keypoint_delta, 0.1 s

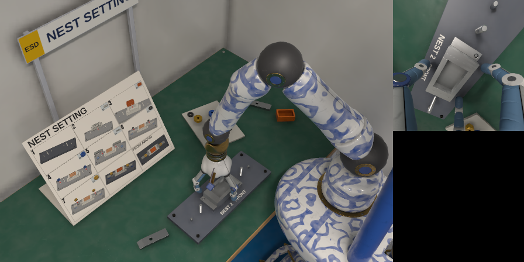R 59 1170 808, 3 100 -2, -73 4 68, 102, tips 0 -68 147, 47 29 147, -47 29 147. Base. Camera 1214, 0 75 66, 100 0 0

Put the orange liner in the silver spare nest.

R500500500503499497497499503t500504500i503500500m497501500 B500500500
